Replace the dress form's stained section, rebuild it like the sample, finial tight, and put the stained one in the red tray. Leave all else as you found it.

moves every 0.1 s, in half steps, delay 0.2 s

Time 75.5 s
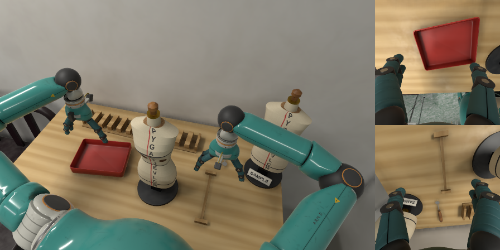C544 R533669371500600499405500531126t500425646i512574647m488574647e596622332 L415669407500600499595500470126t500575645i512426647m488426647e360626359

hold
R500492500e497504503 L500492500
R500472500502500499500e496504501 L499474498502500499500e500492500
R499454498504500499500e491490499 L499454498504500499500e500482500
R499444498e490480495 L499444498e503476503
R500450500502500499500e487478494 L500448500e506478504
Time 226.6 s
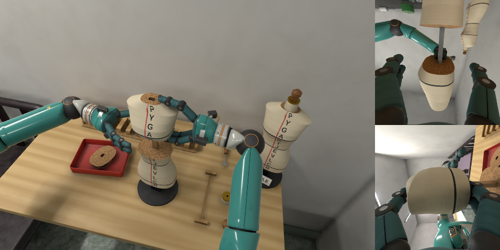C544 R488616375406500534500600500105t500434645i512556646m488556646e529646288 L470631379594500466534500594126t500575645i512426646m488426646e357637354

R500510500 L509500497
R500510500 L509502497
R500510500 L511502496
R502510499 L511500496
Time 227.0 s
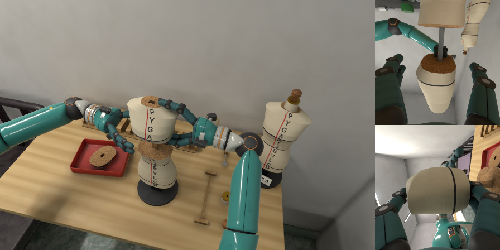C544 R488619375406500534500600500105t500434645i512556646m488556646e529647288 L473632379594500466534500594126t500575645i512426646m488426646e358637354

R502510499 L509500497
R500510500 L509502497
R500510500 L509502497
R500508500 L509500497
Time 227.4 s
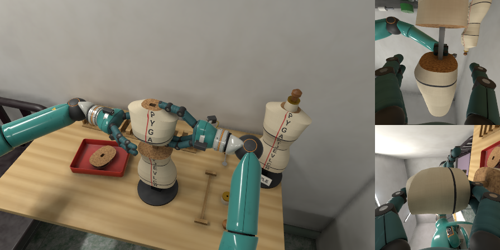C544 R489621374406500534500600500105t500434645i512556646m488556646e529649287 L475632378594500466534500594126t500575645i512426646m488426646e360637354

R500506500 L509500497
L509502497500502500500
L510502498
L510500498
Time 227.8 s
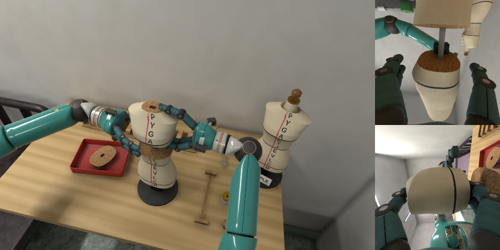C544 R489623375406500534500600500105t500434645i512556646m488556646e528650287 L477632377594500465535500594126t500575645i512426646m488426646e362637354

L507500495
hold
L500500500
hold
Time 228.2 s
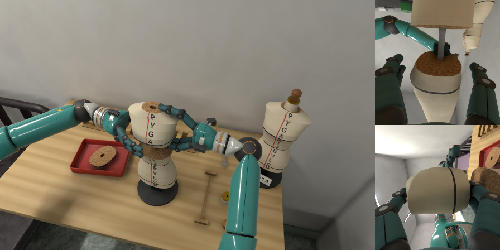C544 R489623375406500534500600500105t500434645i512556646m488556646e528650287 L479632377594500465535500594126t500575645i512426646m488426646e364637354

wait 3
Lt500499500i500502500
Lt500502498i500503500
Lt500486505i500512504
Lt500485505i500512503
Lt500485505i500512503
Lt500484504i500513503
Lt500484503i500513502
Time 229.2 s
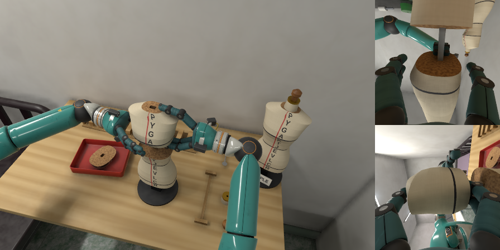C544 R489623375406500534500600500105t500434645i512556646m488556646e528650287 L479632377594500465535500594118t500565649i512435649m488426646e364637354

Lt500484502i500513501
Lt500484501i500513501
Lt500484501i500513500
Lt500484500i500513500
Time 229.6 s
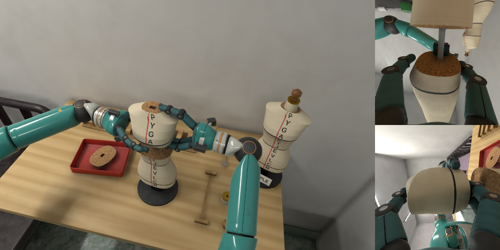C544 R489623374406500534500600500105t500434645i512556646m488556646e528650287 L479632377594500465535500594094t500549652i512450651m488426646e364637354

Lt500484500
hold
Lt500484500
hold
R500500500500500500500m500484501
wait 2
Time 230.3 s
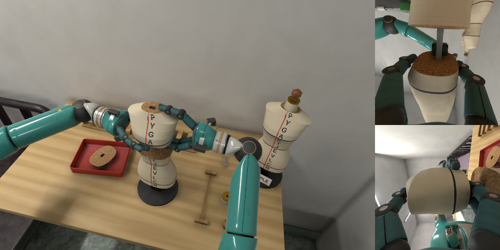C544 R488623374406500533500600499105t500434645i512556646m488556646e528650287 L479632377594500465535500594089t500545653i512451651m488426646e364637354

hold
Rt500514502i500487501m500488501
Rt500505501i500496500m500496500 L501498497500500500500
Rt500499500i500501500m500501500 L502498499
Rt500498500i500502500m500502500 L503500501
R508500499t500497500i500503500m500503500 L503500501500500500500
R519500495t500496500i500504500m500504500
R534500487t500492500i500513500m500513500 L500498500
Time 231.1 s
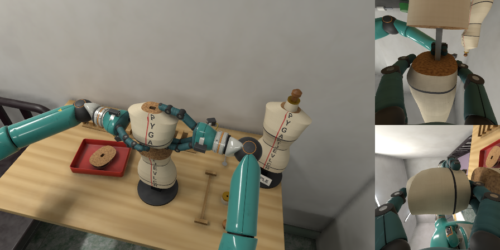C544 R489623374406500533500600499110t500431645i512558646m488558646e529650287 L479632378594500466534500594088t500543653i512449651m488426646e364637354

R548500480i500511501m500511501
R556500477t500497500i500510500m500511500 L500504500
R554500478t500500501i500505500 L500510500
R543500484t500501501 L500514500
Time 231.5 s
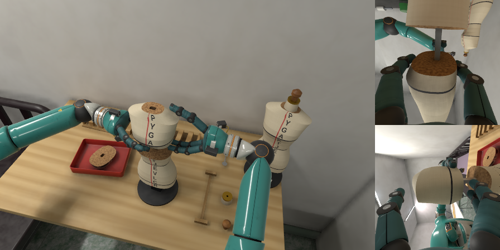C544 R497623371406500533499600500126t500424645i512570647m488570647e530648285 L479632378594500466534500594088t500542653i512449651m488426646e364637354

R532500488 L500514500
R517498494 L500520500
L499524498
L499526498
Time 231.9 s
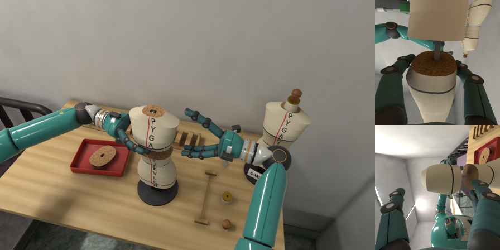C544 R506623368406500534499600500126t500424645i512574646m488574646e533646283 L479636378594500466534500594088t500542653i512448651m488426646e364639353

L499524498
L501524497
L502522499
L500518500
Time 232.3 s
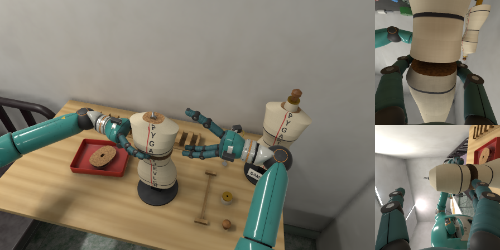C544 R506623368406500533499600500126t500424646i512574646m488574646e533646283 L479642377594500466534500594088t500542653i512448651m488426646e364642353

L498512501
L500510500
L500508500
hold
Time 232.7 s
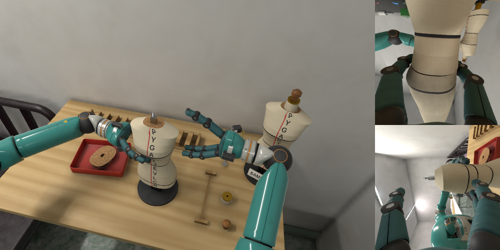C544 R506623368406500533499600499126t500424646i512574646m488574646e533646283 L479645377594500466534500594088t500542653i512448651m488426646e365644352

hold
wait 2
R502506495512500491500t500509500i500491500m500491500 Lt500494500i500508501
R505514490527500480500t500513500i500488500m500488500 Lt500501500i500500501
R509522484544496464500i500488500m500488500 Lt500502500i500499500
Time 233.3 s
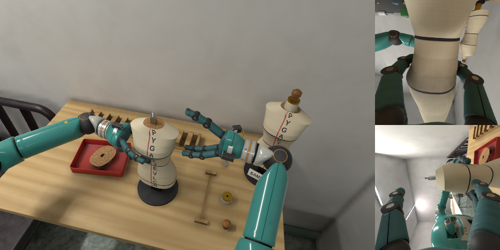C544 R506623368406500533499600499126t500424646i512574646m488574646e533646283 L479646377594500466534500594088t500542653i512449651m488426646e365645352

R511532477561492452500t500509500i500489500m500489500 L494500500t500503500i500498500
R511536472570488446500t500507500i500489500m500489500 L481498505t500504501i500496501
R511538472573482443500t500506500i500489500m500489500 L468498512t500515499i500490500
R511536472572476441500t500506500i500489500m500489500 L455498517t500521496i500487498
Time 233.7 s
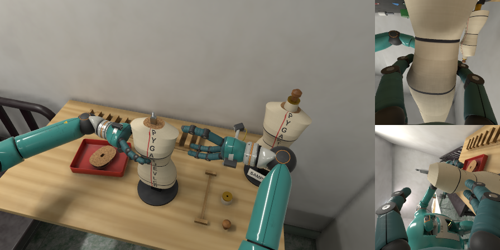C544 R508628364406513533523592531105t500438646i512560647m488560647e534646281 L479646377594500466534500594091t500544653i512447651m488426646e365645352

R511538472573472443500t500506500i500489500m500489500e513498478 L443498519t500521494i500487496
R511538472571468444500t500507500i500488500m500488500 L437498521t500516494i500490496
R511538472569462445500t500508500i500488500m500488500 L439496518t500510496i500493497
R514538474565458446500t500509500i500495500m500495500 L438492510t500506497i500495498
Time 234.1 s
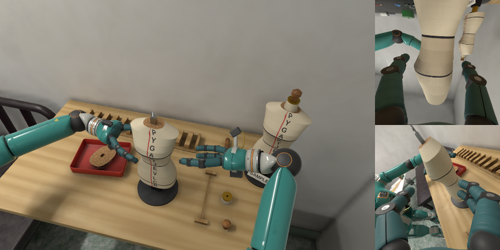C544 R510637358411535531544545577084t500446646i512547647m488547647e537646277 L469646381594500466534500594117t500564651i512434650m488426646e357645352

R512538474563454445500t500509500i500495500m500495500 L437486496
R509538473559448446500t500509500i500498500e517488472 L444472470t500502499
R509538471558444449500t500504500i500499500m500499500e519486472 L451460443
R510538471556440449500t500502499i500495499m500495499e519484470 L456454427502500499500
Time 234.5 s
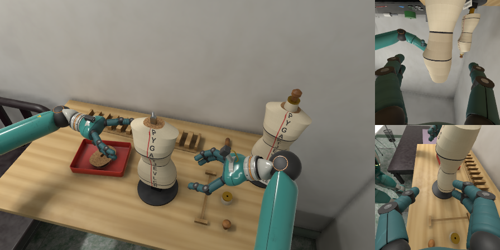C544 R513646352422556527522484596065t500456646i512537647m488537647e539647273 L455644383594500466534500594126t500574646i512427647m488426646e346644352

R511540472552436451500t500503500i500499500m500499500e516486473 L458452422
R512538474546432451500t500505499i500496499m500496499e513488478 L459450419
R509540473542428452500t500512498i500493499m500493499e514482475 L460450421
R509540473539426456500t500502500i500501500m500502500e512486476 L461454423
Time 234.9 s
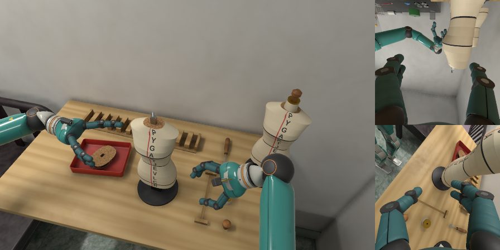C544 R516655345435573522468447578056t500461646i512534646m488533646e543644266 L445634368594500467533500594126t500575646i512427647m488426646e328640348

R511538472537424456500 L465454428
R509540473532420458500m500505501e508490482 L474470446
R510538475528418460500e510478481 L483478466
R512540474521416460500t500499500e507486485 L493490486
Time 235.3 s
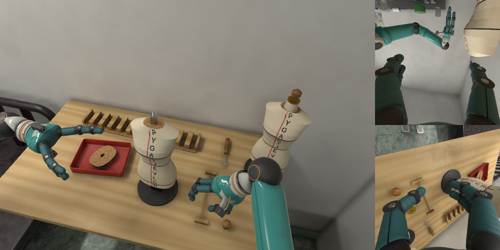C544 R519664339453587515418450528050t500466645i512532646m488533646e545642261 L437624352594500467533500594126t500575646i512426647m488426646e314634342

R511540472518414461500e504496488 L499496496
R509540473513412465500
R510538475509412467500
R510540475505414468500
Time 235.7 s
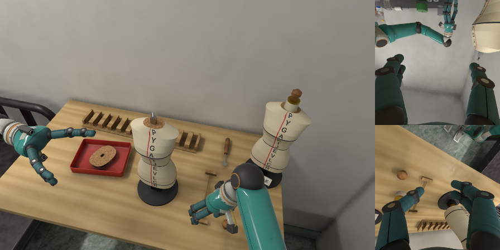C544 R521673333473596508410478463053t500464646i512534646m488535647e547639257 L434621347594500466534500594126t500575646i512426647m488426646e311632340

R508536476500420472500
R506528481499438479500
R504518488499460485500
R502508495497480492500
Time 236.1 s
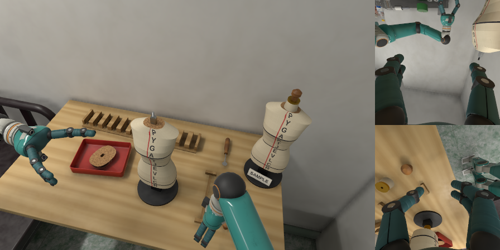C544 R524682327493600501448497414054t500464646i512534646m488535647e547639256 L435621347594500466534500594126t500575646i512426647m488426646e311632340

R502502499499494498500
hold
hold
B501500500
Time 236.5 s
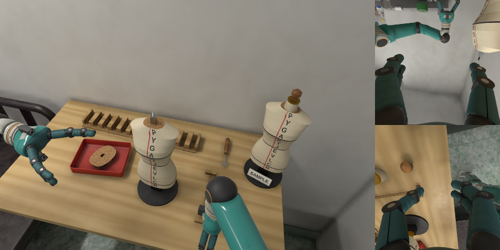C544 R525684326500600500466500406054t500464646i512534646m488535647e547639255 L435621347594500466534500594126t500575646i512426647m488426646e311632340

B508499500
B521497500
B536494501
B548492501
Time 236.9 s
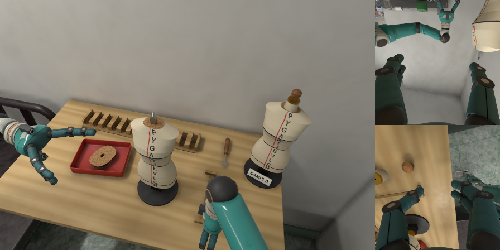C544 R525684327500600500465500406054t500464646i512534646m488535647e548639256 L435620348594500466534499594126t500575646i512426647m488426646e311632342

B554492501
B556492500
B553492500
B546493501
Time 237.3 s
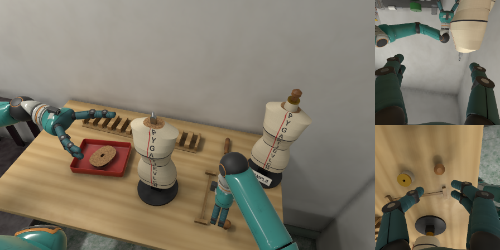C544 R535685347499600500466500406054t500464646i512534646m488535647e557639274 L445621369594500466534500594126t500575646i512426647m488426646e320632359

B535494501
B521496500
hold
hold
